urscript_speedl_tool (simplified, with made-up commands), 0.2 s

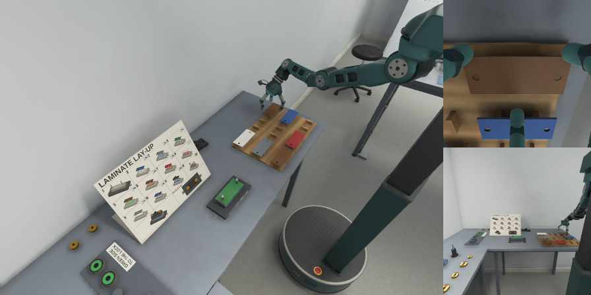R 285 886 1198, 0 100 0, 92 0 39, 102, tips 0 -59 152, 51 30 152, -51 30 152. Base. Camera 934, -1 72 69, 100 1 0

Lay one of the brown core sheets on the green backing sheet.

speedl(in_tool([-0.001, -0.006, 0.056, 0.00, 0.00, 0.00]), a=5)
rq_move(91)
set_thumb([0.000, -0.003, 0.000])
set_index([0.004, 0.004, 0.000])
set_middle([-0.003, 0.004, 0.000])
set_base([0.000, 0.000, 0.00])
